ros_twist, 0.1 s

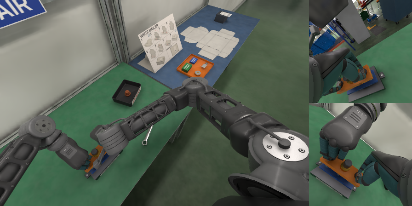R 486 -54 119, 1 -1 -100, 100 10 1, 7, tips 15 31 124, 16 61 126, 7 44 63, -10 43 56. L 485 53 119, 0 -1 -100, 100 9 0, 6, tips 17 -32 124, 17 -62 126, 7 -45 63, -10 -42 56. Base. Camera 204 -55 701, 35 -43 -83, -78 -63 0

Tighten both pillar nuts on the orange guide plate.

right_twist: {linear: {x: -0.009, y: 0.001, z: -0.010}, angular: {x: -0.08, y: 0.06, z: 1.82}}
right_gripper: {position: 0.011}
right_thumb: {thumb_x: 0.000, thumb_y: 0.000, thumb_z: 0.000}
right_index: {index_x: 0.000, index_y: 0.000, index_z: 0.000}
right_middle: {middle_x: 0.000, middle_y: 0.000, middle_z: 0.000}
right_ring: {ring_x: 0.000, ring_y: 0.000, ring_z: 0.000}
left_twist: {linear: {x: 0.007, y: -0.006, z: 0.001}, angular: {x: -0.08, y: 0.01, z: 1.84}}
left_gripper: {position: 0.010}
left_thumb: {thumb_x: 0.000, thumb_y: 0.000, thumb_z: 0.000}
left_index: {index_x: 0.000, index_y: 0.000, index_z: 0.000}
left_middle: {middle_x: 0.000, middle_y: 0.000, middle_z: 0.000}
left_ring: {ring_x: 0.000, ring_y: 0.000, ring_z: 0.000}
cmd_vel: {linear: {x: 0.000, y: 0.000}, angular: {z: 0.00}}
